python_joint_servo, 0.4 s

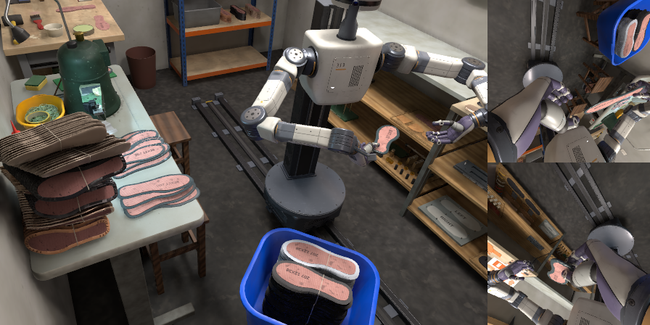R joints 66 42 -58 92 -58 82 -71, 499 -53 924, -41 91 2, 7 5 -100, 0, tips 15 39 124, 21 53 126, 4 53 124, -13 48 122, -28 50 109. L joints 76 72 -77 98 -40 84 -95, 437 230 918, -40 -92 3, -10 7 99, 39, tips 15 -20 124, 21 -74 125, 4 -74 125, -12 -74 122, -27 -77 109. Torso joints 544. Base. Camera 1361 -803 1706, -72 23 -65, 25 97 6
right.servo_j([1.153, 0.728, -1.018, 1.600, -1.020, 1.425, -1.239])
right.gripper.move(0.000)
right.move_thumb(0.015, 0.039, 0.124)
right.move_index(0.021, 0.053, 0.126)
right.move_middle(0.004, 0.053, 0.124)
right.move_ring(-0.013, 0.048, 0.122)
right.move_little(-0.028, 0.050, 0.109)
left.servo_j([1.320, 1.253, -1.345, 1.706, -0.696, 1.466, -1.652])
left.gripper.move(0.039)
left.move_thumb(0.015, -0.020, 0.124)
left.move_index(0.021, -0.074, 0.125)
left.move_middle(0.004, -0.074, 0.125)
left.move_ring(-0.012, -0.074, 0.122)
left.move_little(-0.027, -0.077, 0.109)
torso.move(0.544)
base.move(0.000, 0.000, 0.000)

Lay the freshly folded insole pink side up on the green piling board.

right.servo_j([1.102, 0.904, -0.998, 1.823, -1.118, 1.153, -0.930])
right.move_thumb(0.019, 0.068, 0.111)
right.move_index(0.020, 0.036, 0.118)
right.move_middle(0.005, 0.044, 0.120)
right.move_ring(-0.013, 0.049, 0.122)
left.servo_j([1.319, 1.252, -1.345, 1.703, -0.696, 1.467, -1.654])
left.gripper.move(0.040)
left.move_thumb(0.015, -0.019, 0.125)
left.move_index(0.022, -0.074, 0.125)
